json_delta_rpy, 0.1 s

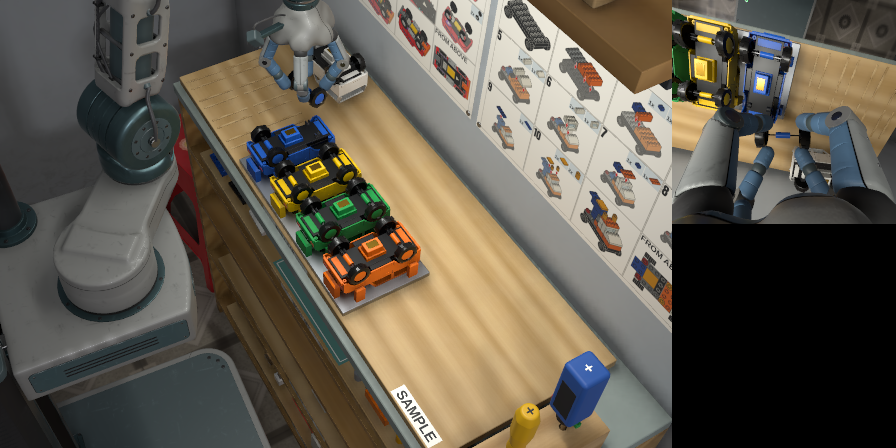R 471 223 147, -1 -6 -100, 47 88 -6, 48, tips 0 -32 157, 34 0 157, 0 35 157, -33 0 157. Base. Camera 51 -813 1135, 26 57 -78, 91 -42 0

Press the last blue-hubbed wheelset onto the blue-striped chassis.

{"arm": {"position": {"x": -2.7, "y": -13.7, "z": -0.2}, "rotation": {"roll": 0.2, "pitch": -0.1, "yaw": -3.1}, "grip": 0.21}}
